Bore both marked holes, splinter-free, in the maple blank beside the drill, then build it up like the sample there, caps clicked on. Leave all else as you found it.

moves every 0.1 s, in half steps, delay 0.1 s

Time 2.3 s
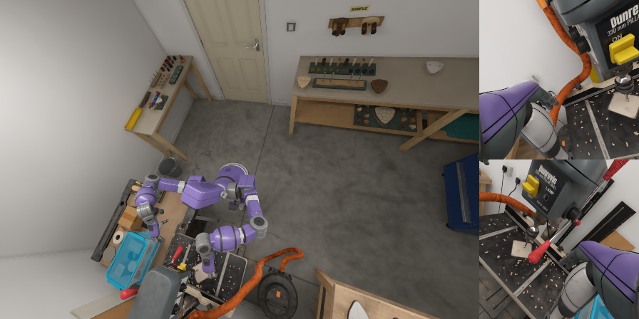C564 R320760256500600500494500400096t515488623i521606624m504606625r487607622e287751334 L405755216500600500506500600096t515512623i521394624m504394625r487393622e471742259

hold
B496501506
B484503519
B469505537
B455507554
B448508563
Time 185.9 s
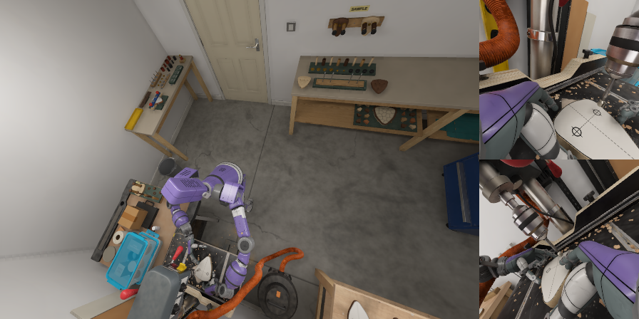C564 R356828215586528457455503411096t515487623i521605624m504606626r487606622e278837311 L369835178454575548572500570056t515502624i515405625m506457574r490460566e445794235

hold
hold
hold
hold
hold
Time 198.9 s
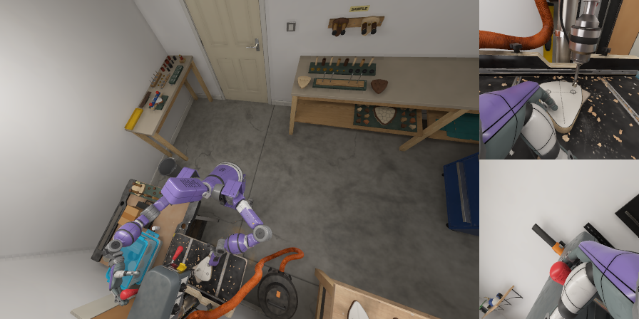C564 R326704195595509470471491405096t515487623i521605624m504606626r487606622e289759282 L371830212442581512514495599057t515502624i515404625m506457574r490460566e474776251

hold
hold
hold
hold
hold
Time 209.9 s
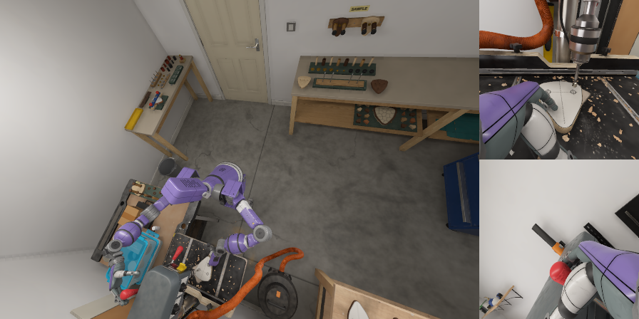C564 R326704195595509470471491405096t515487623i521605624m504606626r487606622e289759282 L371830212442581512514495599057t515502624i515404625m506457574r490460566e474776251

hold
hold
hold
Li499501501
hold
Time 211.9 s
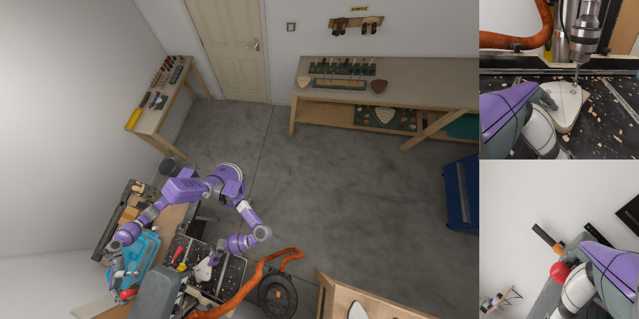C564 R326704195595509470471491405096t515487623i521605624m504606626r487606622e289759282 L371830212442581512513495599056t515502624i515404626m506457574r490460566e474776251

hold
hold
hold
Li499500499
hold
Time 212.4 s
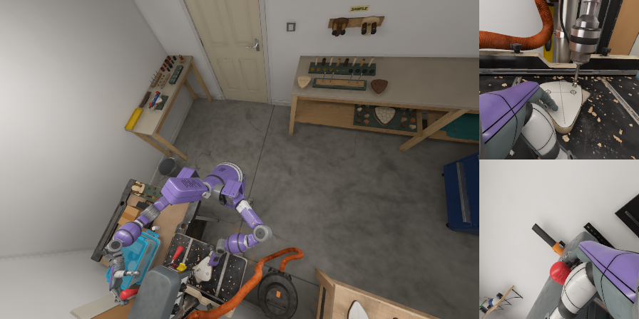C564 R326704195595509470471491405096t515487623i521605624m504606626r487606622e289759282 L371830212442581512513495599056t515502624i515405626m506457574r490460566e474776251

hold
hold
hold
Li499501500
hold
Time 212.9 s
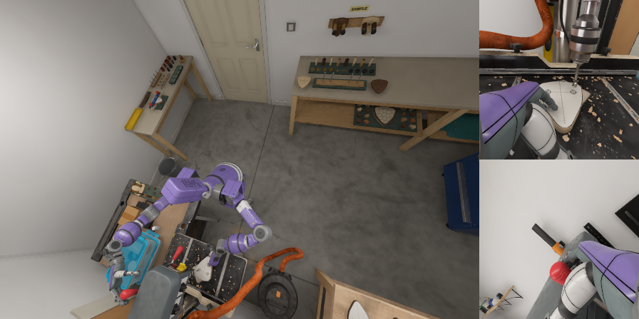C564 R326704195595509470471491405096t515487623i521605624m504606626r487606622e289759282 L371830212442581512514495599057t515502624i515404625m506457574r490460566e474776251

hold
hold
hold
hold
hold
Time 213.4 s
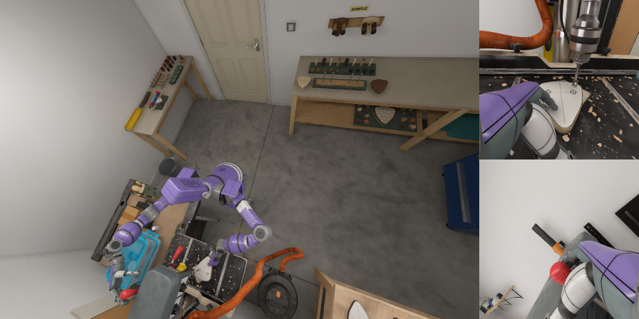C564 R326704195595509470471491405096t515487623i521605624m504606626r487606622e289759282 L371830212442581512513495599057t515502624i515404625m506457574r490460566e474776251

Li499501501
hold
hold
hold
hold
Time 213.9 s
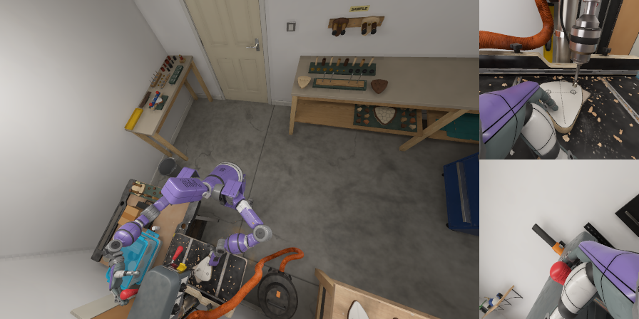C564 R326704195595509470471491405096t515487623i521605624m504606626r487606622e289759282 L371830212442581512513495599056t515502624i515405626m506457574r490460566e474776251

hold
Li499501499
hold
hold
hold
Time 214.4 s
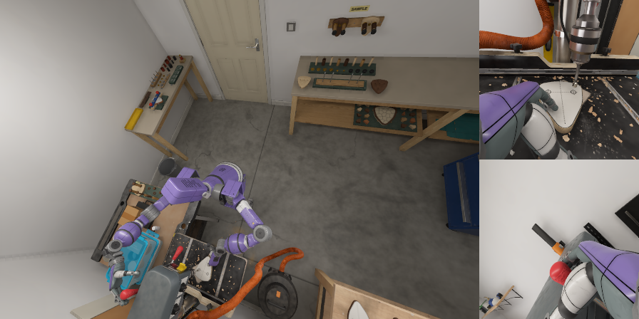C564 R326704195595509470471491405096t515487623i521605624m504606626r487606622e289759282 L371830212442581512513495599056t515502624i515405625m506457574r490460566e474776251

Li498501500
hold
hold
hold
hold
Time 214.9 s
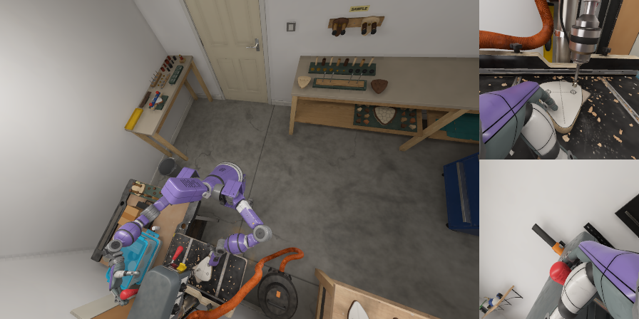C564 R326704195595509470471491405096t515487623i521605624m504606626r487606622e289759282 L371830212442581512514495599057t515502624i515404625m506457574r490460566e474776251

Li499501501
hold
hold
hold
hold
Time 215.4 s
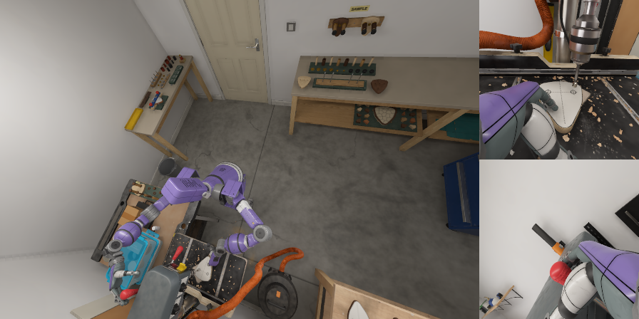C564 R326704195595509470471491405096t515487623i521605624m504606626r487606622e289759282 L371830212442581512513495599056t515502624i515405626m506457574r490460566e474776251

hold
hold
Li499500499
hold
hold
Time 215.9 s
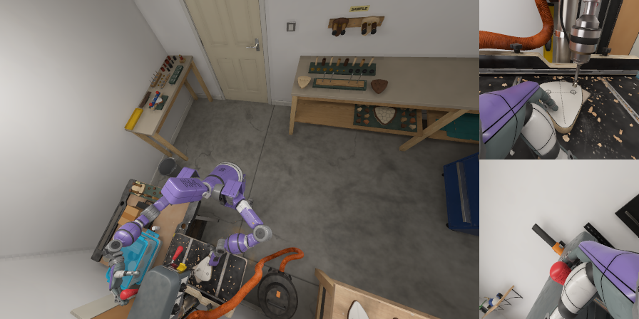C564 R326704195595509470471491405096t515487623i521605624m504606626r487606622e289759282 L371830212442581512513495599056t515502624i515405626m506457574r490460566e474776251

hold
hold
hold
hold
hold
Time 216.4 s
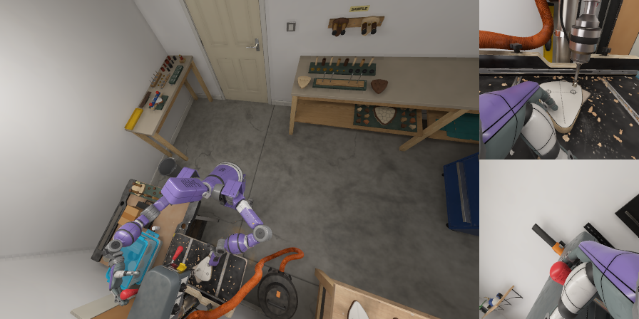C564 R326704195595509470471491405096t515487623i521605624m504606626r487606622e289759282 L371830212442581512513495599057t515502624i515404625m506457574r490460566e474776251

hold
hold
hold
Li499501501
hold
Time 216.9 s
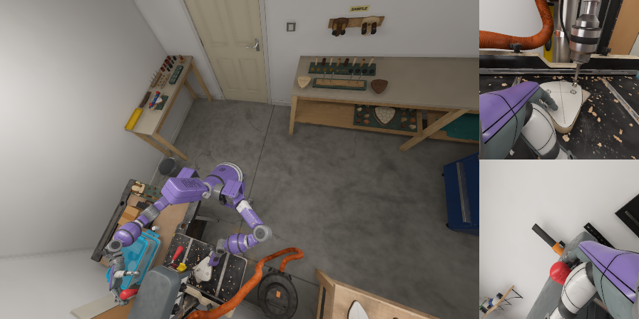C564 R326704195595509470471491405096t515487623i521605624m504606626r487606622e289759282 L371830212442581512513495599057t515502624i515404625m506457574r490460566e474776251

hold
hold
hold
hold
hold
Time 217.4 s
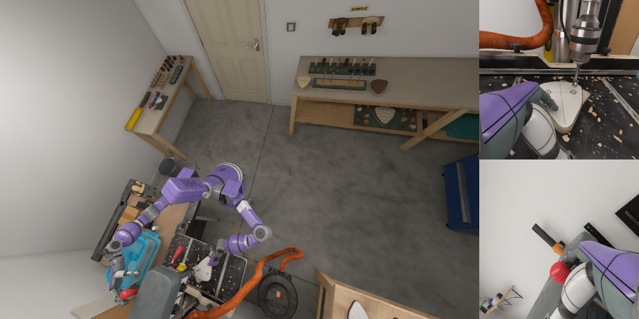C564 R326704195595509470471491405096t515487623i521605624m504606626r487606622e289759282 L371830212442581512513495599056t515502624i515405626m506457574r490460566e474776251

Li498501499
hold
hold
hold
Li499501500
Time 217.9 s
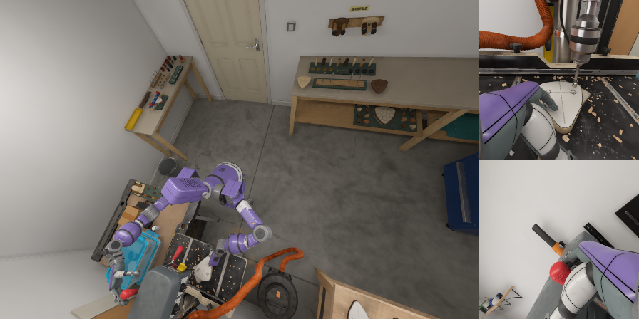C564 R326704195595509470471491405096t515487623i521605624m504606626r487606622e289759282 L371830212442581512513495599056t515502624i515404625m506457574r490460566e474776251

hold
hold
hold
hold
hold
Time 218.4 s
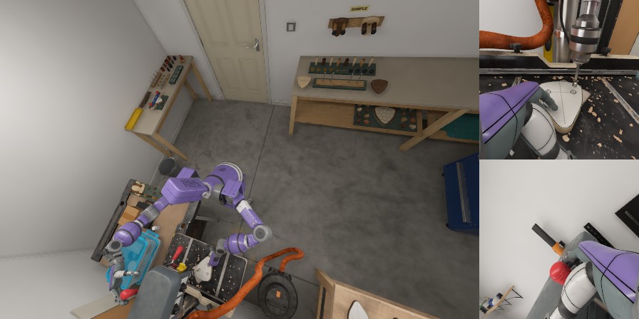C564 R326704195595509470471491405096t515487623i521605624m504606626r487606622e289759282 L371830212442581512514495599057t515502624i515404625m506457574r490460566e474776251

hold
Li499501501
hold
hold
hold
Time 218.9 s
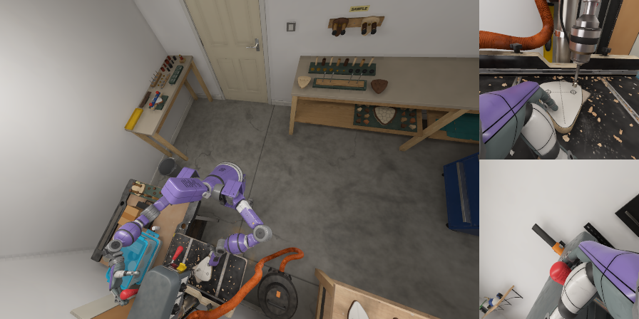C564 R326704195595509470471491405096t515487623i521605624m504606626r487606622e289759282 L371830212442581512513495599056t515502624i515404626m506457574r490460566e474776251

hold
hold
Li499500499
hold
hold
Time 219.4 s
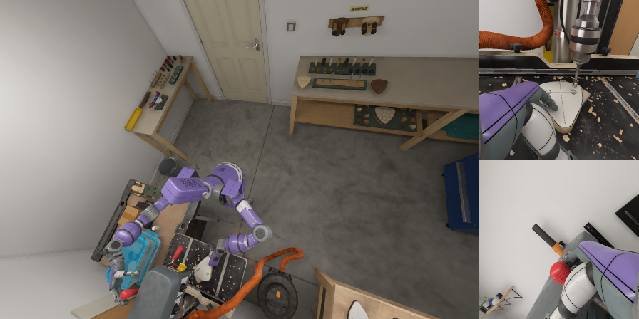C564 R326704195595509470471491405096t515487623i521605624m504606626r487606622e289759282 L371830212442581512513495599056t515502624i515405626m506457574r490460566e474776251

hold
hold
hold
hold
hold
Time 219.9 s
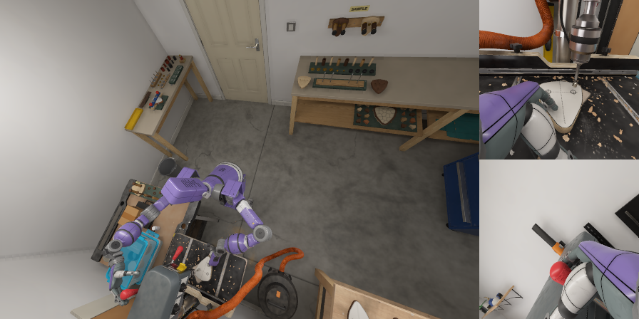C564 R326704195595509470471491405096t515487623i521605624m504606626r487606622e289759282 L371830212442581512513495599057t515502624i515404625m506457574r490460566e474776251

hold
hold
hold
Li498501501
hold
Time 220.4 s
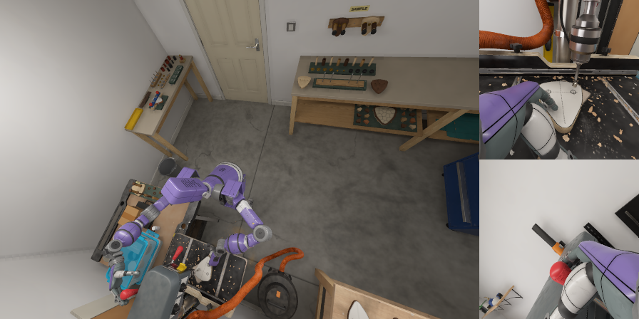C564 R326704195595509470471491405096t515487623i521605624m504606626r487606622e289759282 L371830212442581512513495599057t515502624i515404625m506457574r490460566e474776251

hold
hold
hold
Li499501499
hold
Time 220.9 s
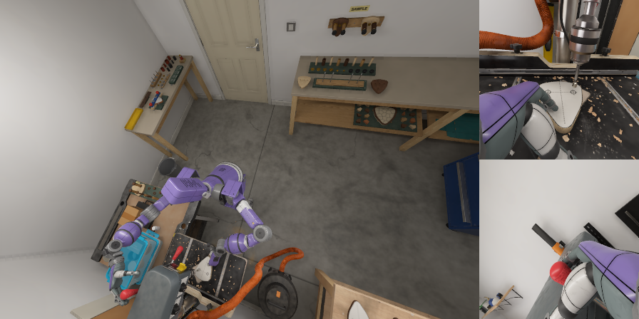C564 R326704195595509470471491405096t515487623i521605624m504606626r487606622e289759282 L371830212442581512513495599056t515502624i515405626m506457574r490460566e474776251

hold
hold
Li499501500
hold
hold
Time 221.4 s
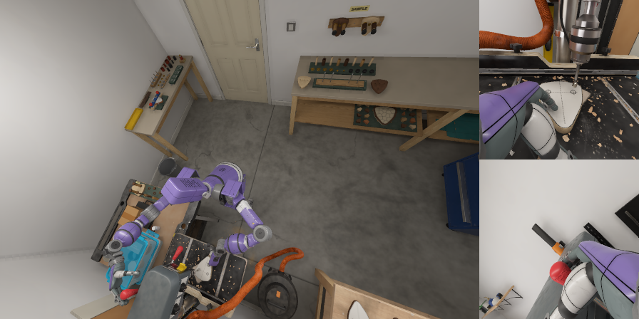C564 R326704195595509470471491405096t515487623i521605624m504606626r487606622e289759282 L371830212442581512513495599056t515502624i515404625m506457574r490460566e474776251

hold
hold
hold
hold
hold
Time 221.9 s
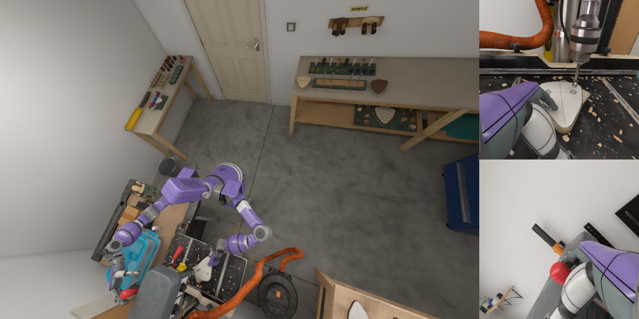C564 R326704195595509470471491405096t515487623i521605624m504606626r487606622e289759282 L371830212442581512513495599056t515502624i515404625m506457574r490460566e474776251

hold
hold
hold
hold
hold
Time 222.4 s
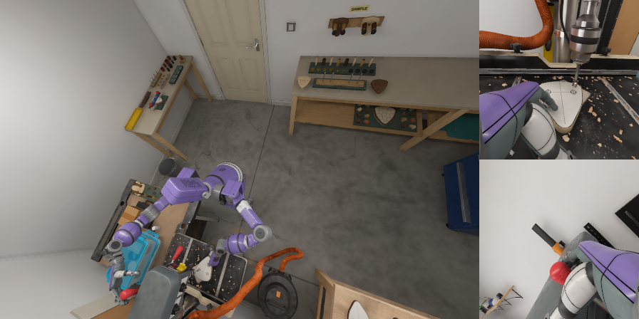C564 R326704195595509470471491405096t515487623i521605624m504606626r487606622e289759282 L371830212442581512513495599056t515502624i515404625m506457574r490460566e474776251

Li499501501
hold
hold
hold
hold
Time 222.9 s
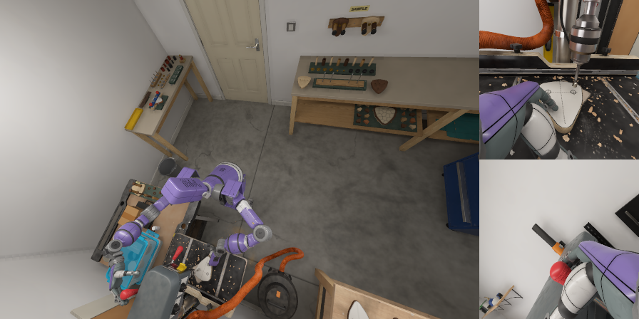C564 R326704195595509470471491405096t515487623i521605624m504606626r487606622e289759282 L371830212442581512513495599056t515502624i515405626m506457574r490460566e474776251

hold
Li499500499
hold
hold
hold
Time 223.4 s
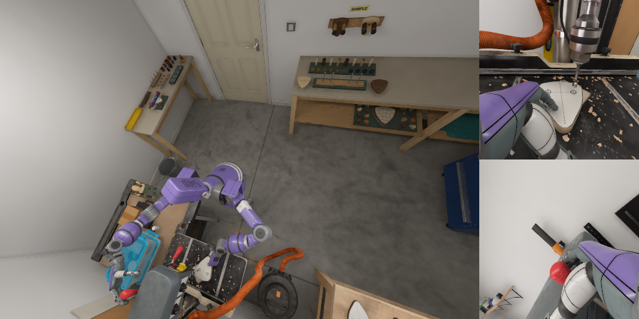C564 R326704195595509470471491405096t515487623i521605624m504606626r487606622e289759282 L371830212442581512513495599056t515502624i515404625m506457574r490460566e474776251

hold
hold
hold
hold
hold
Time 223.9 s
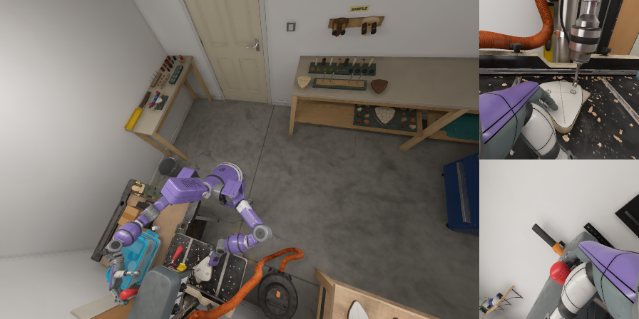C564 R326704195595509470471491405096t515487623i521605624m504606626r487606622e289759282 L371830212442581512513495599057t515502624i515404625m506457574r490460566e474776251

hold
Li498501500
hold
hold
hold
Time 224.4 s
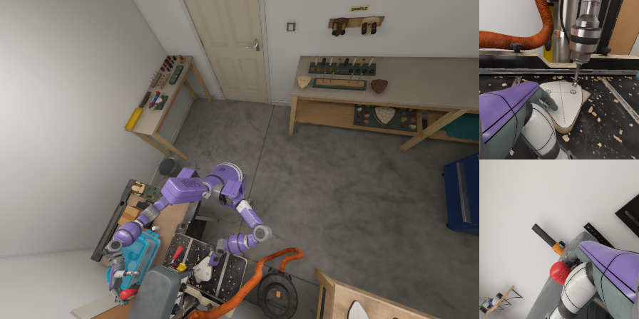C564 R326704195595509470471491405096t515487623i521605624m504606626r487606622e289759282 L371830212442581512513495599057t515502624i515404625m506457574r490460566e474776251

hold
hold
Li499501501
hold
hold
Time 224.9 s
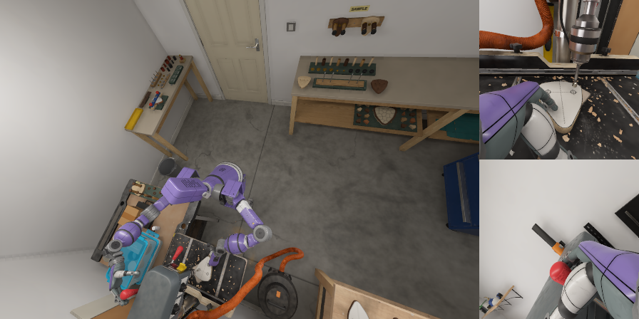C564 R326704195595509470471491405096t515487623i521605624m504606626r487606622e289759282 L371830212442581512514495599056t515502624i515404625m506457574r490460566e474776251

Li499501500
hold
hold
Li499501499
hold
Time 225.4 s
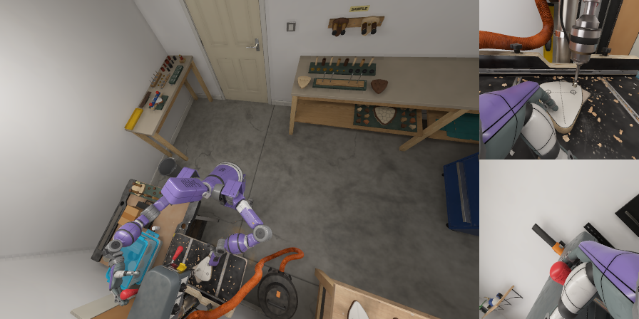C564 R326704195595509470471491405096t515487623i521605624m504606626r487606622e289759282 L371830212442581512513495599056t515502624i515405626m506457574r490460566e474776251

hold
Li499501500
hold
hold
hold
